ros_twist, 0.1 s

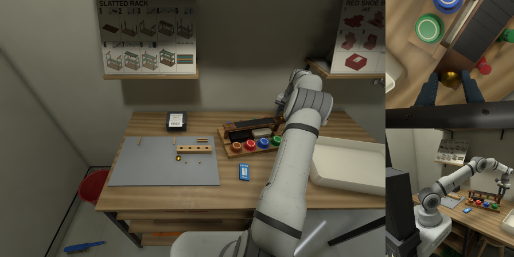R 701 -329 152, 0 0 -100, 66 76 0, 37. Base. Head 0 44. Camera 6 150 733, 72 0 -69, 0 -100 0

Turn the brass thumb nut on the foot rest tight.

twist: {linear: {x: 0.000, y: 0.000, z: 0.000}, angular: {x: 0.00, y: 0.00, z: 0.00}}
gripper: {position: 0.022}
cmd_vel: {linear: {x: 0.000, y: 0.000}, angular: {z: 0.00}}
head: {pan: 0.00, tilt: 0.00}
